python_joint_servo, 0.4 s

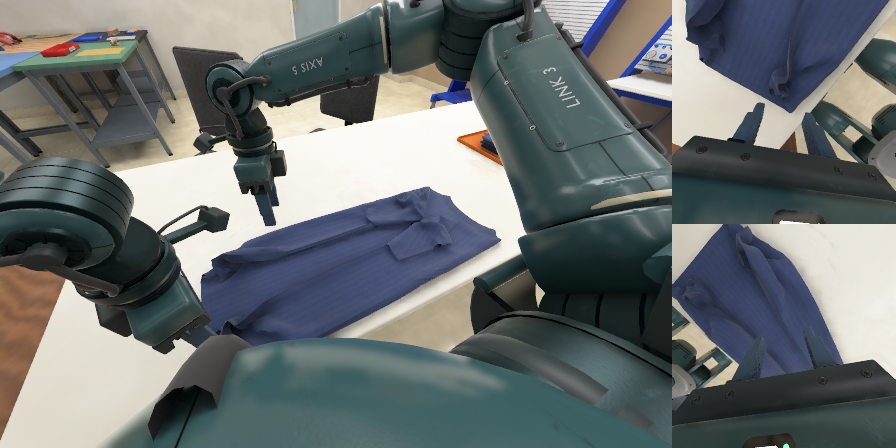R joints 117 18 -117 89 -57 77 -11, 452 -59 130, -12 1 -99, 94 -33 -11, 53. L joints 130 28 -117 134 -67 63 21, 285 86 115, 1 0 -100, -95 -32 -1, 53. Torso joints 253. Base. Camera 102 -34 431, 62 -30 -72, -43 -90 0
right.servo_j([2.049, 0.314, -2.037, 1.559, -0.988, 1.352, -0.189])
right.gripper.move(0.053)
left.servo_j([2.269, 0.481, -2.045, 2.332, -1.177, 1.101, 0.366])
left.gripper.move(0.053)
torso.move(0.253)
base.move(0.000, 0.000, 0.000)

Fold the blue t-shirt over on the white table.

right.servo_j([2.018, 0.139, -2.040, 1.416, -0.924, 1.336, 0.113])
left.servo_j([2.286, 0.463, -2.084, 2.351, -1.183, 1.052, 0.654])
